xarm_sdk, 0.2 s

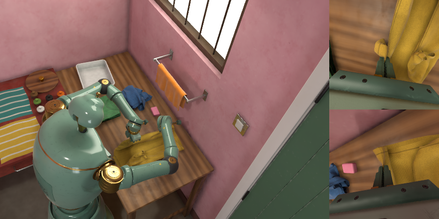R 648 -57 52, 37 21 -90, -22 -93 -31, 3. L 430 9 65, 5 15 -99, -24 -96 -16, 3. Base. Camera -272 -793 1672, 49 41 -77, 74 -66 12
right.set_servo_cartesian([648.5, -57.2, 51.8, -161.0, -17.4, -19.2])
right.set_gripper_position(21)
left.set_servo_cartesian([430.2, 9.0, 64.9, -171.0, -0.4, -14.3])
left.set_gripper_position(26)
base.move(0.0, 0.0, 0.0)

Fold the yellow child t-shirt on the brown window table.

right.set_servo_cartesian([652.1, -39.3, 45.4, -167.4, -17.7, -17.2])
right.set_gripper_position(2)
left.set_servo_cartesian([435.3, 28.0, 57.4, -175.7, -0.1, -14.3])
left.set_gripper_position(1)
base.move(0.0, -0.1, 0.0)
